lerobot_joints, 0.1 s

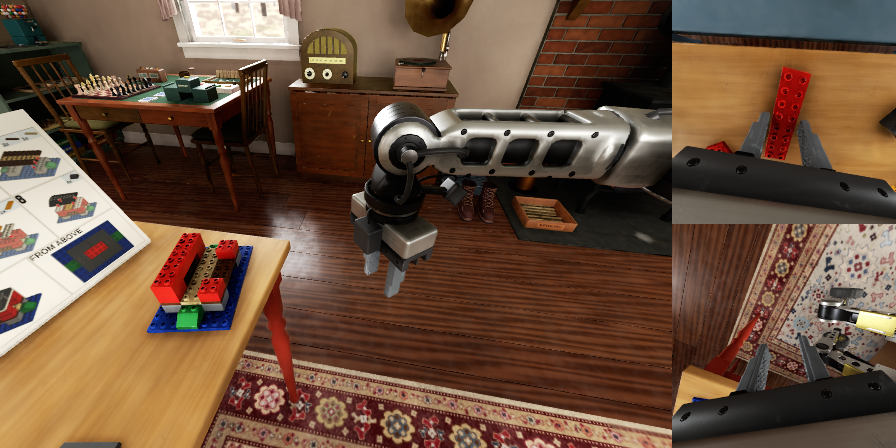R joints 96 49 -92 120 -85 90 -33, 370 -165 89, 0 0 -100, -97 -25 0, 38. L joints 83 106 -97 42 -78 82 -12, 92 781 33, 0 0 -100, 80 -60 0, 38. Torso joints 298. Base. Camera 123 -24 403, 76 -22 -62, -28 -96 0
{"right_j1.pos": 96.0, "right_j2.pos": 48.8, "right_j3.pos": -91.5, "right_j4.pos": 120.4, "right_j5.pos": -84.9, "right_j6.pos": 90.4, "right_j7.pos": -32.9, "right_grip.pos": 35, "left_j1.pos": 82.8, "left_j2.pos": 106.1, "left_j3.pos": -97.1, "left_j4.pos": 42.3, "left_j5.pos": -78.0, "left_j6.pos": 82.0, "left_j7.pos": -11.6, "left_grip.pos": 34, "t1.pos": 297.6, "forward.pos": 0.0, "left.pos": 0.0, "turn_left.pos": 0.0}

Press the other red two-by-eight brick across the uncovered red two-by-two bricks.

{"right_j1.pos": 96.0, "right_j2.pos": 48.8, "right_j3.pos": -91.5, "right_j4.pos": 120.4, "right_j5.pos": -84.9, "right_j6.pos": 90.4, "right_j7.pos": -32.9, "right_grip.pos": 35, "left_j1.pos": 82.8, "left_j2.pos": 106.1, "left_j3.pos": -97.0, "left_j4.pos": 42.3, "left_j5.pos": -78.0, "left_j6.pos": 82.0, "left_j7.pos": -11.6, "left_grip.pos": 21, "t1.pos": 297.6, "forward.pos": 0.1, "left.pos": 0.0, "turn_left.pos": 0.0}
